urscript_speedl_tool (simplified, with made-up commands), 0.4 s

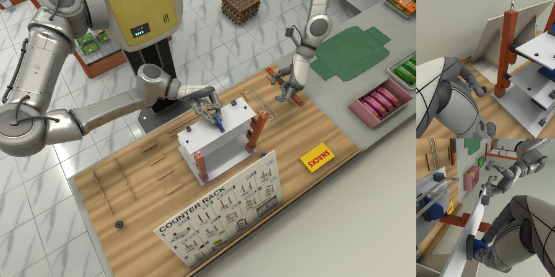R 13 635 330, 53 46 -71, 82 -7 57, 0, tips 17 40 134, 18 59 136, 7 49 68, -11 46 60. L 228 695 475, -54 84 -3, -16 -7 98, 29, tips 15 -20 122, 16 -82 123, 7 -47 80, -11 -44 71. Base. Camera 1701, -2 92 38, 100 2 0

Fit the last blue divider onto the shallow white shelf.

right: speedl(in_tool([0.000, 0.000, 0.000, 0.00, 0.00, 0.00]), a=5)
right: rq_move(226)
right: set_thumb([-0.006, -0.030, 0.000])
right: set_index([-0.004, 0.033, -0.001])
right: set_middle([0.000, -0.002, 0.012])
right: set_ring([0.000, -0.003, 0.015])
left: speedl(in_tool([0.000, 0.000, 0.000, 0.00, 0.00, 0.00]), a=5)
left: rq_move(185)
left: set_thumb([0.000, 0.000, 0.000])
left: set_index([0.000, 0.000, 0.000])
left: set_middle([0.000, 0.000, 0.000])
left: set_ring([0.000, 0.000, 0.000])
set_base([0.000, 0.000, 0.000])
